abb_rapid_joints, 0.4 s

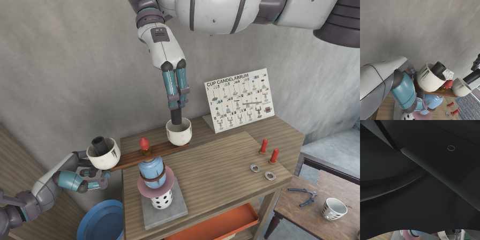R joints 114 22 -88 68 133 -111 -103, 692 -41 454, 0 0 -100, -93 36 0, 20, tips 21 37 153, 34 77 155, 9 78 154. L joints 46 29 -9 88 92 -71 22, 749 165 291, -25 -90 -37, -96 27 -1, 19, tips 24 -30 133, 25 -85 136, 9 -55 78. Torso joints 534. Camera 374 142 652, 69 -41 -59, -57 -82 -10
T_ROB_R: MoveAbsJ [114.1,21.6,-87.8,67.6,132.8,-110.6,-102.9], vmax, fine, tool0;
T_ROB_R: g_MoveTo 20.1;
T_ROB_R: Set_thumb [21.0,36.9,153.1];
T_ROB_R: Set_index [33.8,76.9,154.7];
T_ROB_R: Set_middle [8.5,77.8,153.7];
T_ROB_L: MoveAbsJ [46.3,28.9,-8.9,88.3,92.4,-71.3,21.9], vmax, fine, tool0;
T_ROB_L: g_MoveTo 19.3;
T_ROB_L: Set_thumb [24.4,-30.3,133.3];
T_ROB_L: Set_index [25.3,-84.7,135.5];
T_ROB_L: Set_middle [8.7,-55.4,78.3];
Set_torso [534.4];

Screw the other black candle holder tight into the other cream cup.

T_ROB_R: MoveAbsJ [112.1,21.3,-88.9,67.9,131.9,-109.7,-103.3], vmax, fine, tool0;
T_ROB_R: g_MoveTo 5.2;
T_ROB_R: Set_thumb [23.6,50.9,149.2];
T_ROB_R: Set_index [32.6,68.0,152.0];
T_ROB_R: Set_middle [8.4,73.5,152.0];
T_ROB_L: MoveAbsJ [46.4,29.0,-8.9,88.4,92.4,-71.3,22.0], vmax, fine, tool0;
T_ROB_L: g_MoveTo 4.6;
T_ROB_L: Set_thumb [25.0,-40.1,129.6];
T_ROB_L: Set_index [27.6,-72.9,131.1];
T_ROB_L: Set_middle [8.7,-55.5,78.2];
